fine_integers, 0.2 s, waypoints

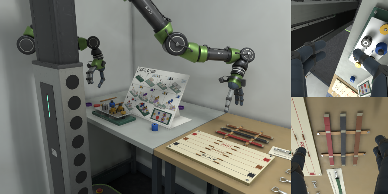R 445 -593 144, 0 0 -100, 100 0 0, 126, tips 0 -75 146, 12 74 147, -12 74 147. L 149 95 203, -46 -25 -85, 87 8 -49, 51, tips 0 35 145, 12 -33 146, -12 -34 146. Base. Camera -627 -1017 500, 70 65 -28, 68 -73 -1
44473,-59327,14424,-22182,-22193,28,12610,0,-7485,14559,1152,7362,14675,-1151,7362,14675,14902,9474,20295,-18594,-21574,7526,5120,0,3481,14535,1151,-3348,14637,-1152,-3350,14631,0,0,0

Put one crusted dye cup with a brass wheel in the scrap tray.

44306,-59345,14473,-22200,-22202,-3,12610,0,-7483,14560,1151,7361,14675,-1151,7361,14675,14740,9486,20318,-18618,-21587,7498,5130,0,3475,14540,1151,-3423,14667,-1152,-3410,14649,3609,790,25
